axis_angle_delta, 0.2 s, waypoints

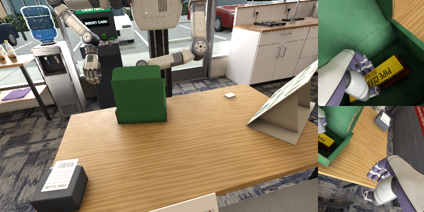R 324 -349 175, -9 0 -100, 100 0 -9, 29, tips 15 25 124, 21 69 125, 4 69 126, -12 69 121, -27 71 109. L 436 -109 35, 0 -1 -100, -100 0 0, 35, tips 15 -20 124, 21 -71 126, 4 -71 125, -12 -70 121, -27 -68 109. Base. Camera 1212 26 528, -85 -4 -53, -1 100 -7

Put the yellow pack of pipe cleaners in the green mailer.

right position: 0.0 0.0 0.0; rotation: 0.05 -0.99 -0.12 0.8; gripper: 2.9; thumb: 0.0 0.0 0.1; index: 0.0 0.0 0.0; ring: 0.0 0.1 0.0; little: 0.0 0.0 0.0
left position: -0.1 0.0 -0.1; gripper: 3.4; thumb: 0.0 0.1 0.0; index: 0.0 -0.1 0.0; middle: 0.0 -0.1 0.0; ring: 0.0 -0.1 0.0; little: 0.0 -0.1 0.0
base: 0.0 -0.1 0.0
